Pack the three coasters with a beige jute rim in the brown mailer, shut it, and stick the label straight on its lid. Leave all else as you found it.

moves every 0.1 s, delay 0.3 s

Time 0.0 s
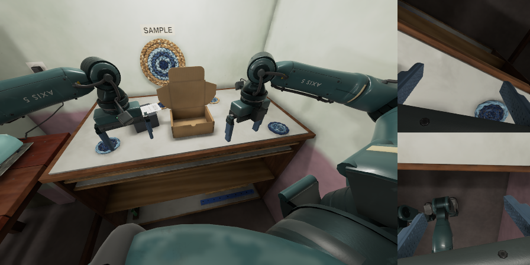C541 R536580338500600500590500544110e605536311 L443579328499600500410499456110e397529269

hold
R495498499501500500500 L497498496501500500500
R487495498502500501500 L491496490502500501500
R473489496504500502500 L481492480503500502500
R458483493507500504500 L472488470505500502500
R450480492508500504500 L466485464506500502500
R448479491508500504500 L463484461507500503500
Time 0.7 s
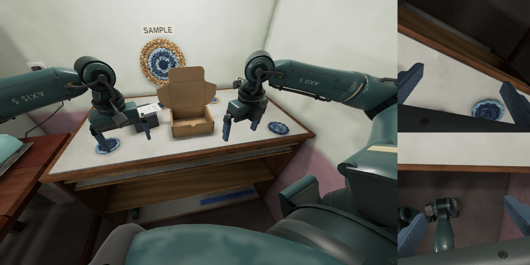C541 R534579338500600501590500544110e604536312 L442579326499600501410499456110e395529267

R448479492508499504500e458481525 L464484460506500503500
R447479492509499505500e458478521 L463484460506500503500
R456483493507500504500e463484516 L464484461506500503500
R469487494505500503500e472488510 L464483461506500504500
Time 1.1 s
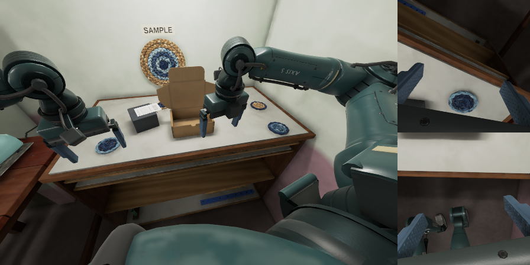C541 R512571334494599513590500544110e591531322 L426572310494599511410500456110e381527251

R483493497503500502500 L470486468505500503500
R493497499 L479490477504500502500
L488495488
L495498495
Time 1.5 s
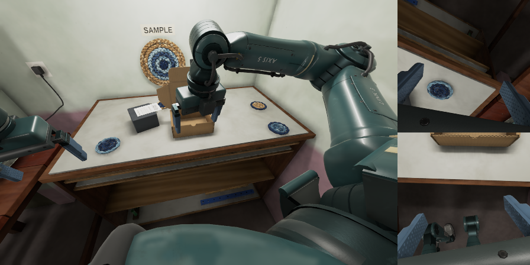C541 R496564332489597523590500544110e575524330 L412565293490597521410500456110e371526228

hold
hold
hold
R500503500 L500503500
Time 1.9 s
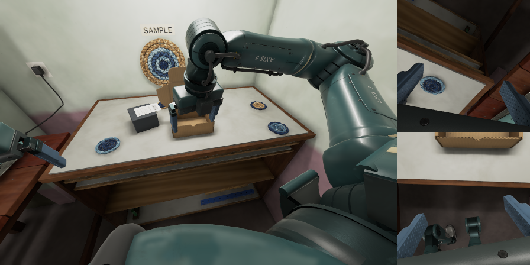C541 R495564332488597523590500544110e574523330 L407564288489597523410500456110e368527218

R500510500e500510500 L500510500e500507500
R500517500e500518500 L500518500e500515500
R500521501e501522500 L500521501e500520500
R500518501e500520499 L500518501e500520501
R500511500e500513499 L500511500e500513501
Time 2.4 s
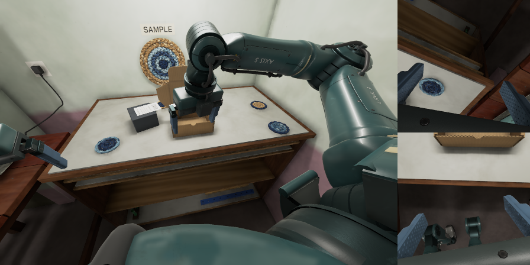C541 R495564332488597523590500544110e574523330 L407564289489597523410500456110e368527218

hold
hold
hold
hold
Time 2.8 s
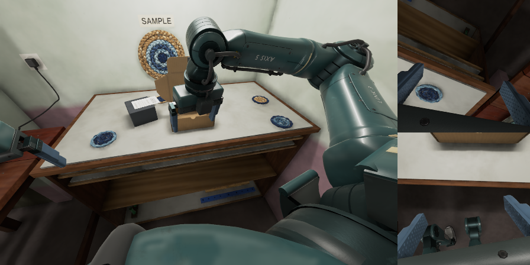C541 R495563332489597523590500544110e574523330 L407563289489597523410500456110e369527218

hold
B503498497
B511493488
R501501501 B523486476
B535478464
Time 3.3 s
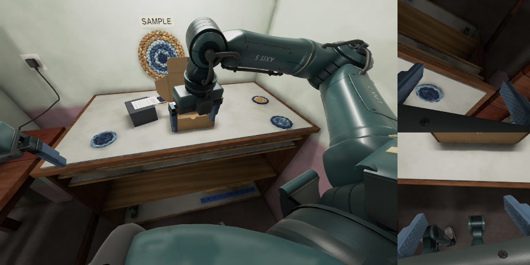C541 R495563332488597523590500544110e574523330 L407563289489597523410500456110e369527218

B544472455
B551467447
B553466444
B551467446
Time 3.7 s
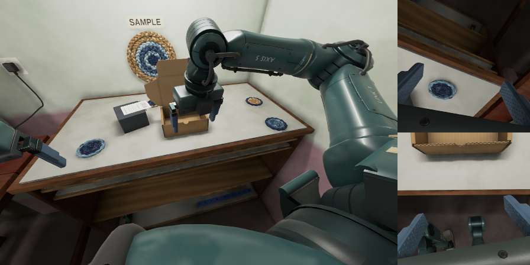C541 R495563332489597523590500544110e574523330 L407563289489597523410500456110e369527218

B546470451
B540474458
B530481469
B519488480
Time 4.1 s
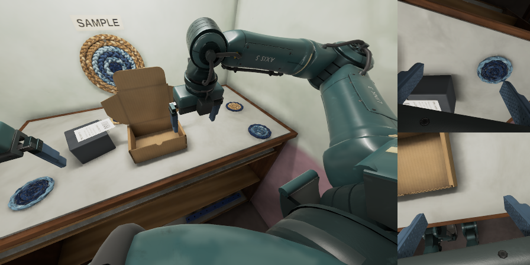C541 R495564332489597523590500544110e574523330 L407563289489597523410500456110e369527218

hold
hold
hold
hold
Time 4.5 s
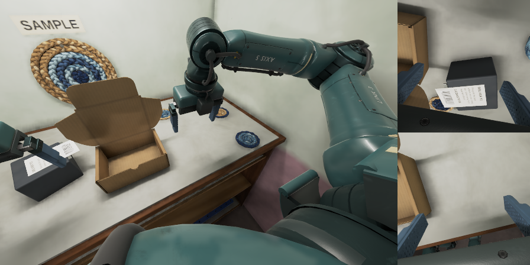C541 R495564332488597523590500544110e574523329 L407564288489597523410500456110e368527218

hold
hold
R500505508 L492503499500499500500
R499511518501499501500 L481508499500498500500
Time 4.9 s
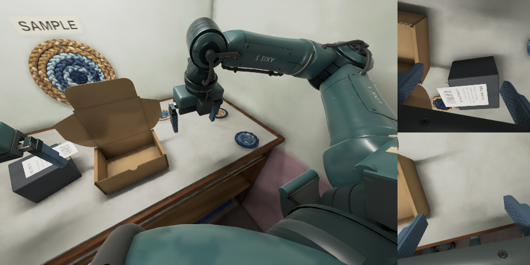C541 R495563332488597523590500544110e574523330 L407563289489597523410500456110e369527218

R497519531502499501500 L466514498500497500500
R494522542503499502500 L456518498501496501500
R489520549503498502500 L450519504501495501500
R484514553504498502500 L450518514500494501500
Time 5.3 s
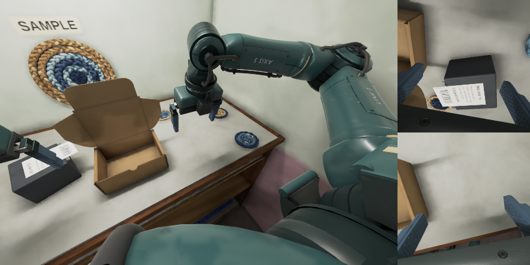C541 R495566335488596524589500545110e575525330 L404565288488597523411500455110e368528216

R478508553504498502500 L455513527500494501500
R475504553504499502500e474501508 L462508539501495501500
R472503551504499502500e469499508 L469503547501495501500e504495537
R468504549504498502500 L473501551501495501500
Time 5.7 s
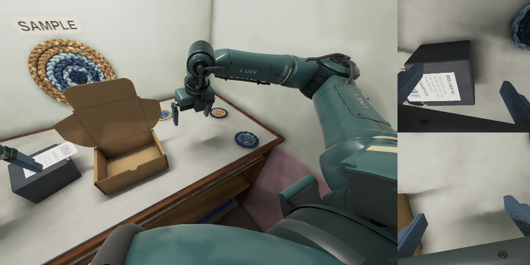C541 R491573354485595527588500547110e572530332 L384572290487597523414500449110e367533208

R463509542504498502500 L477500552501495501500
R461511534504498503500 L479500552501495501500
R466511524 L486501555501495501500
R476509515502499501500 L496502556501494501500
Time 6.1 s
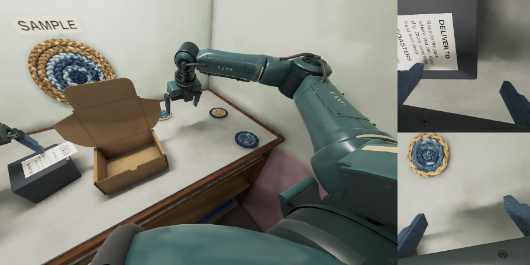C541 R480576376483593531587500549110e560531335 L370574308484596522418500442110e368532223

R487504507502500501500 L514504551501494501500
L530505545501494501500
L542506537502495501500
L544507530502496501500
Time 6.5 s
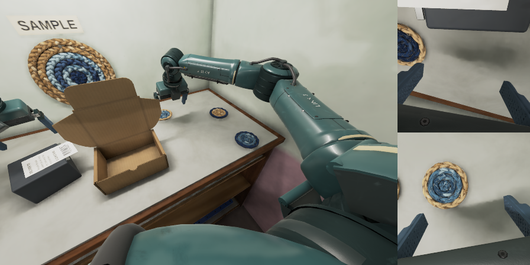C541 R467580387480592534586500550110e545534336 L364575330482596521423500436110e376532244

L536506521501497500500
L525504514500498500500
L512502507
hold
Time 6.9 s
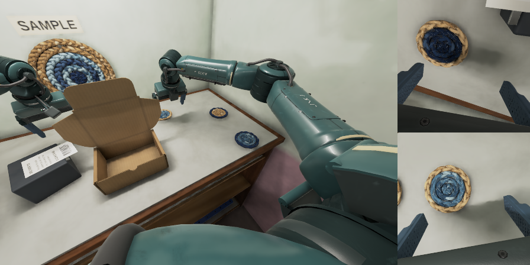C541 R466580387480591535586500550110e544534336 L378578346480596521428500430110e387532260

hold
hold
hold
R496503502 L499505502
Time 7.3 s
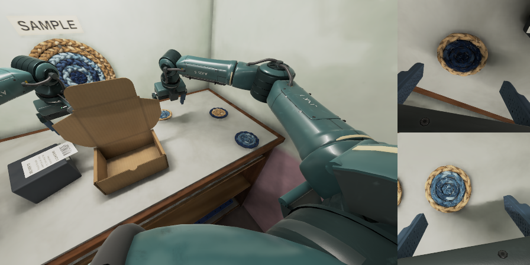C541 R465580387480591535586500550110e544534336 L385579350479596520429500429110e391533264

R491507505 L498512504501499500500
R483514509 L497522506
R477518512500499500500 L497528506
R476521513 L498528505
R479522511 L499523503
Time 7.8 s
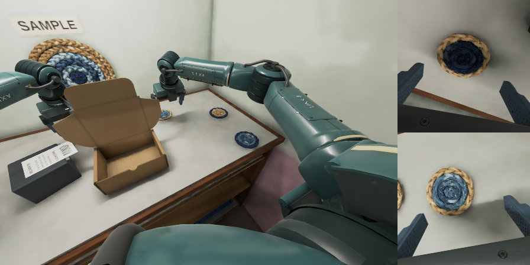C541 R463582389480591535587500550110e542534336 L384582351479596521430500429110e391534264

R487520507 L500515501
R494518503 L500509500
R499514501 L500504500
R500509500
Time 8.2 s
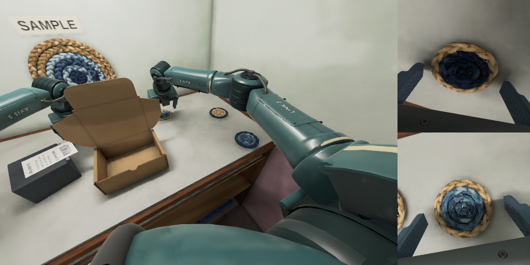C541 R454591394479592535586500551110e530539335 L384593353479596521430500429110e392539266

hold
hold
R500500500500500500495 L500500500500500500495
hold
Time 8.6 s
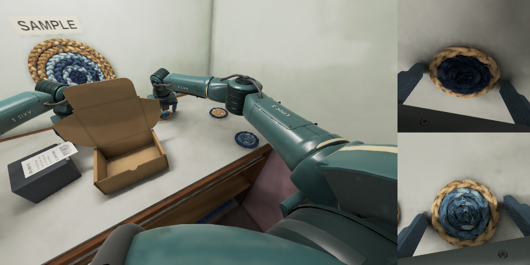C541 R453596394479591535586500551110e527542334 L384594353479596521430500429110e392540266

hold
R500500500500500500495 L500500500500500500495
hold
R500500500500500500495 L500500500500500500495
hold
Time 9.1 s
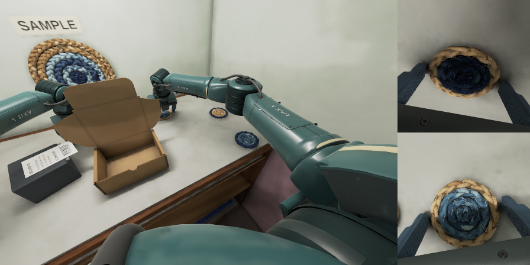C541 R453596394479591535586500551105e527542334 L384594353479596521430500429105e392540266

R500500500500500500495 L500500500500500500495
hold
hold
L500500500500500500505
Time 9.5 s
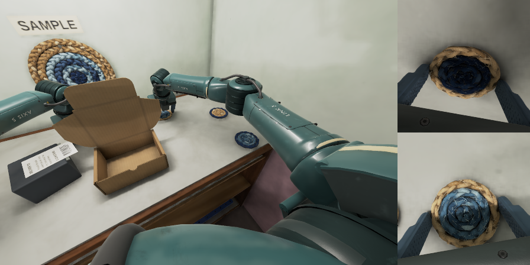C541 R453596394479591535586500551095e527542334 L384594353479596521430500429096e392540266

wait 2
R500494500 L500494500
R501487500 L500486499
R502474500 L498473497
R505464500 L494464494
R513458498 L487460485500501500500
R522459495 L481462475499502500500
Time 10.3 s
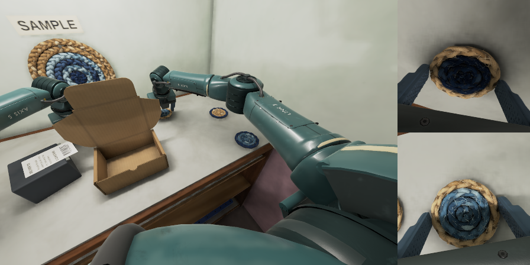C541 R454593394479591535586500551095e527541334 L384591352479596521430500429094e392539266

R531471486 L477473465499503500500
R537486476 L479485458500504499500
R536497465 L494495452500504499500
R531500458 L511498450500503500500
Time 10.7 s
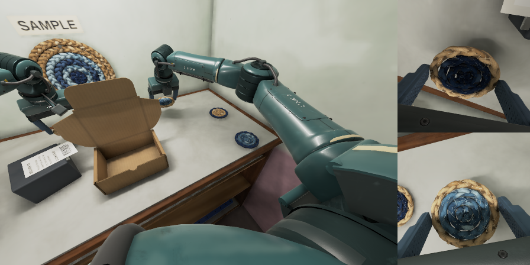C541 R460576393479591535586500551095e534533335 L378575345479596521429500430094e387532260

R529501454 L523499451499503500500e481497459
R528501453 L527500451499503499500e485496461
R528501453 L530500452499504499500
R527501453499501499500 L531500454499504499500
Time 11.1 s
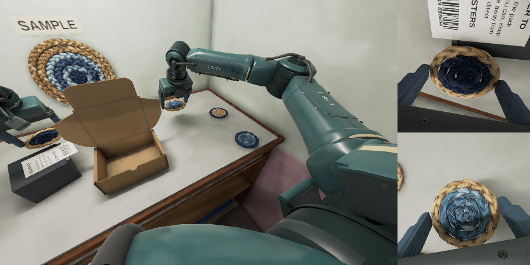C541 R474574378479591536586500551094e554531336 L377572325480595523425500434094e375531241

R525502454 L537500461499504499500
R522501456 L543500470499504499500
R515501465 L549500487499504500500
R506501476e507495497 L553500504499504500500
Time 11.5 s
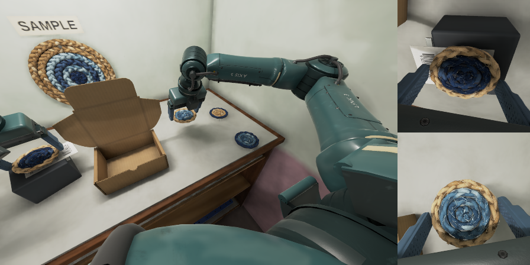C541 R485574358479591536586500550094e569531333 L389572305482596523421500438094e369530226

R501501488e502495499 L554501518500504499500
L551500525500503499500
R500500499 L550500528500503500500
L548500527500503500500e527491546
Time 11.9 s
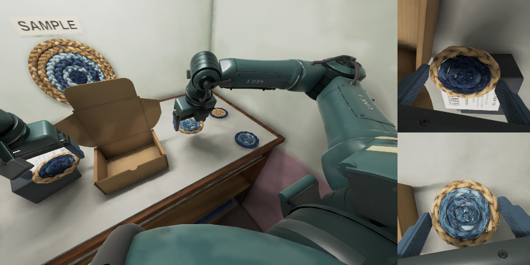C541 R490574346480591535587500550094e576530331 L407572301483596524418500442094e370529229

L548500527500504500500
L545500525500504500500
L535501520
L523500513501502499500
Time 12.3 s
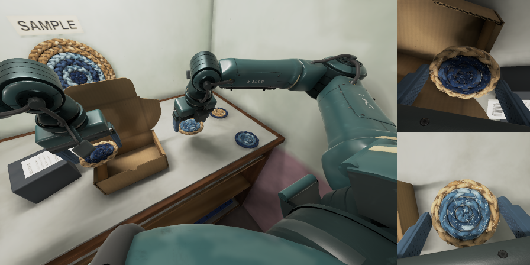C541 R490574344480591535587500550094e576529330 L430572313484596524416499446094e380526249

L511499507501501499500
hold
hold
hold
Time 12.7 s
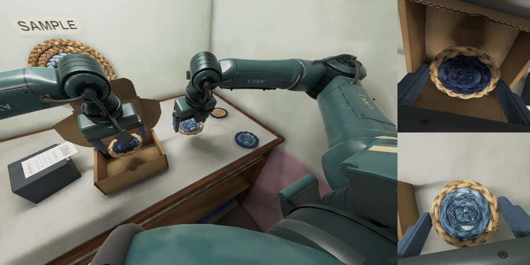C541 R490574344480591535586500550094e576529330 L443573320485596525414500450094e390525262

hold
hold
L500500499
hold
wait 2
